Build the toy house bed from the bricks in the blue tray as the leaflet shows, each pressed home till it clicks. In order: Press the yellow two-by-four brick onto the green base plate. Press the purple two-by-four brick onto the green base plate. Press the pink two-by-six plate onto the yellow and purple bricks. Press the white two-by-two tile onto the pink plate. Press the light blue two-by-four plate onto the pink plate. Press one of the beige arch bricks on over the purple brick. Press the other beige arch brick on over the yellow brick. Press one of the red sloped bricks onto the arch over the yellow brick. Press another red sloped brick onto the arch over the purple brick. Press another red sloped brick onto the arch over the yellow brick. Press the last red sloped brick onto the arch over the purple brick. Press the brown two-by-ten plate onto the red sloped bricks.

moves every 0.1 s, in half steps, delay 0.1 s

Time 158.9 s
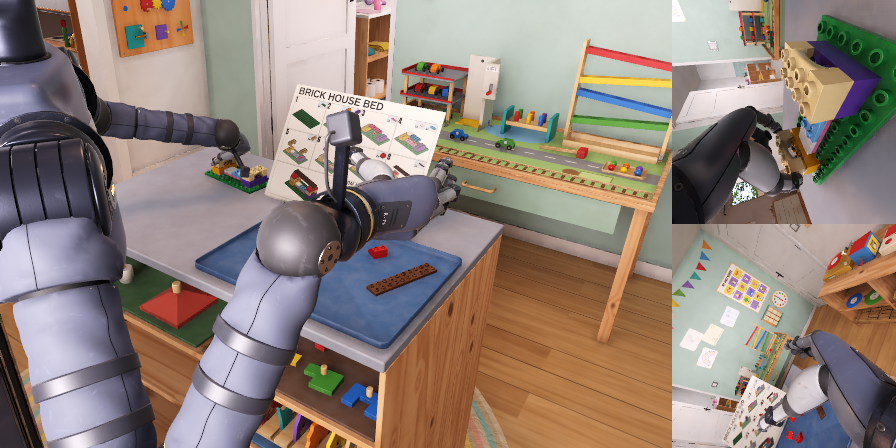C528 R519560406500497600598519501096t515488623i521606624m504606625r487607622l472604602e457622327 L423648624441563550435501424038t515489624i515417625m506455563r490458556l478458551e367594548

L500504500
L500510500
L500518500
L500524500498500499500
L499526502
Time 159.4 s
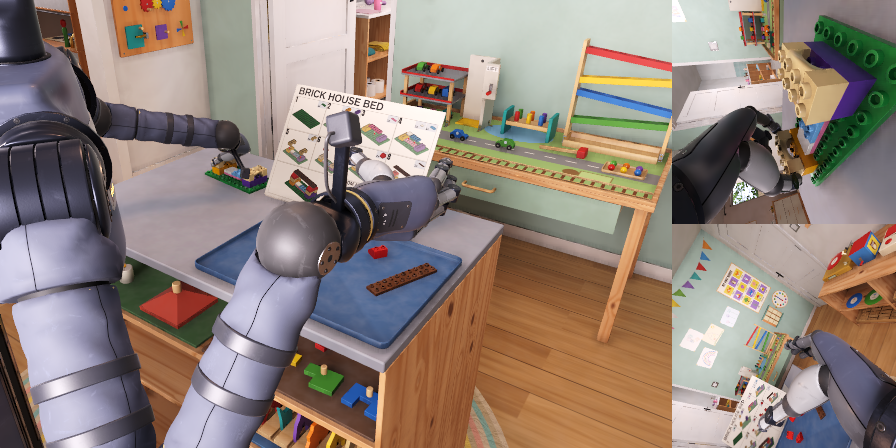C528 R519560406500497600598519501096t515488623i521606624m504606625r487607622l472604602e457622327 L423649624441563551435501424038t514489624i515417625m506455563r490457555l478458551e367594547

L499522502
hold
L499516502t508470494
L497510500
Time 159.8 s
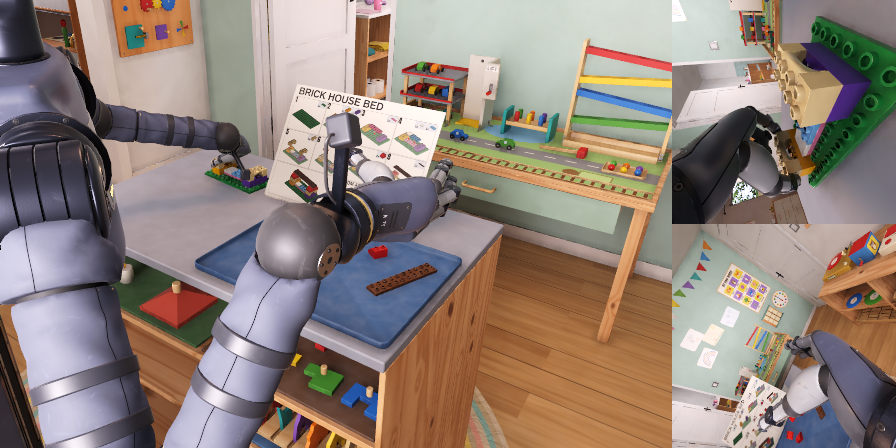C528 R519561405500497600598519501096t515488623i521606624m504606625r487607622l472604602e457622327 L424650624441563551436501423038t512489624i514417625m506455563r490457555l478458551e367595547

L497504500
L499502502
L499502502
hold
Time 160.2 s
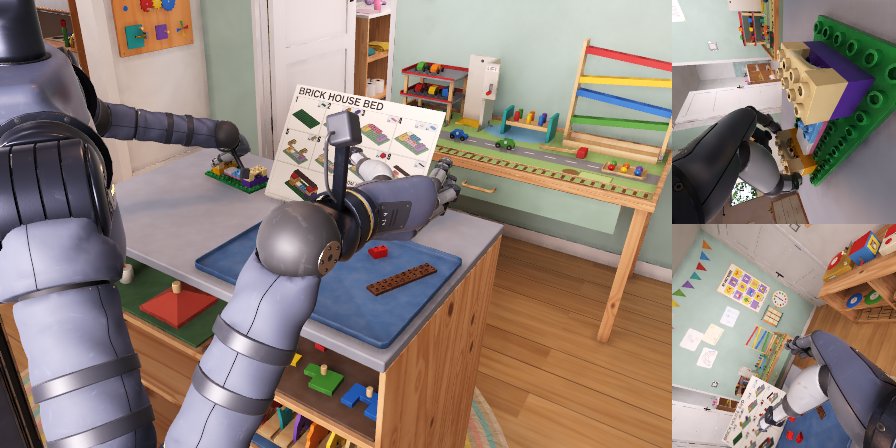C528 R519561406500497600598519501096t515488623i521606624m504606625r487607622l472604602e457622327 L423649624441563550435501424038t515489624i515417625m506455563r490457555l478458551e367594547

hold
L500502500t504477497i501522497
L500500500t501492500i500507500
L500498500t500501500i500499500
L500494500t500502500i500498500
L501476496500502500500t500503500i500497500e494480508
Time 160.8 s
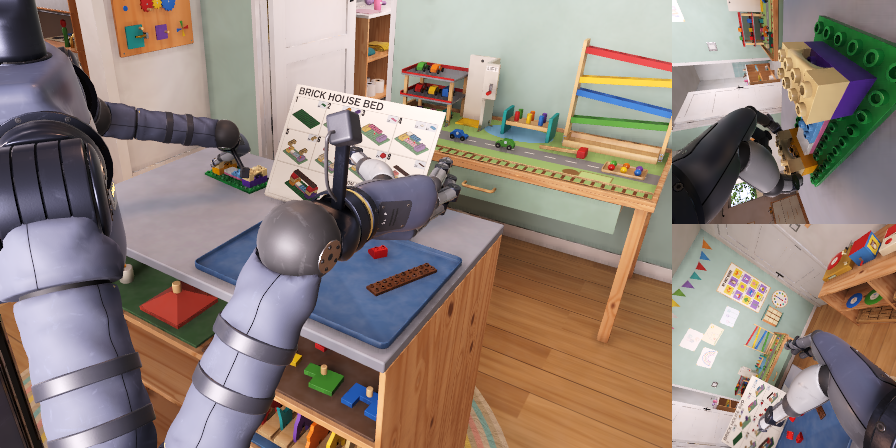C528 R519560406500497600598519501096t515488623i521606624m504606625r487607622l472604602e458622327 L423649624441564550435500424040t515491624i515416625m506455563r490457555l478458551e366594548

L507456488500506500500t500504500i500496500e485464511
L526452457500518500500t500509500i500491500m500501505r500501504l500502503e475456511
L546458424500534500500t500507500i500494500m500502507l501503505
L559474401500544500500t500504500m500502507r500502507l501503505
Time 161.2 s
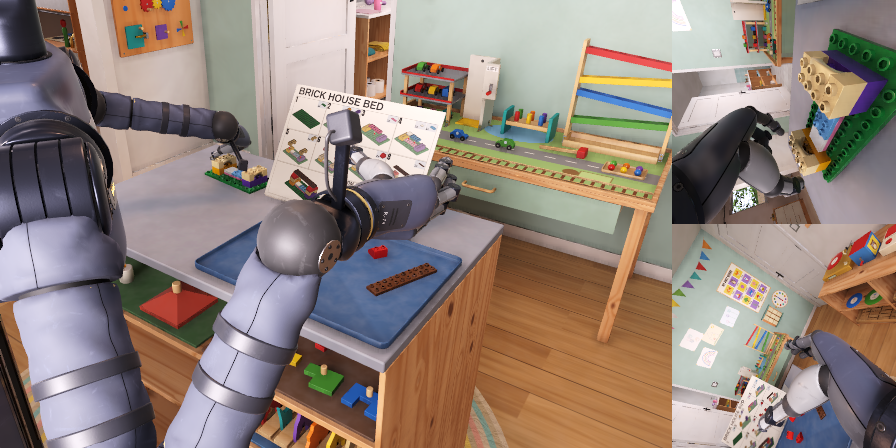C528 R519560406500497600598519501096t515488623i521606624m504606625r487607622l472604602e457622327 L426641620445564554430500428048t515496624i515410626m506456564r490458556l478458551e363587549

L567486389500550500500m500500506r500501503l501501505
L569494386500552500500m500499504r500500502
L569496386497552500500m500499503r500500502l500500503
L569498386497554500500
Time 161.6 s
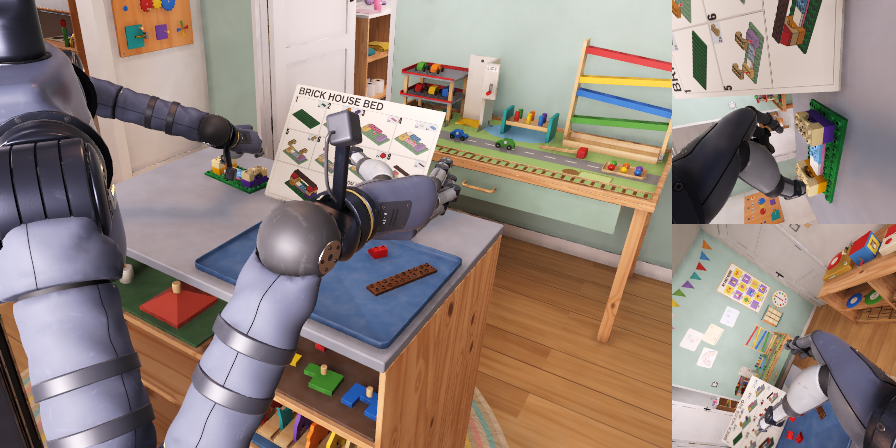C528 R519560406500497600598519501096t515488623i521606624m504606625r487607622l472604602e457622327 L441637597468563571409501458053t515500624i515407626m506457572r490459562l479461557e358580550

L571500387500554500500m500500501r500500502
L570504389500552500500r500500502
L570506389498552499500r500500502
L570508389498554499500
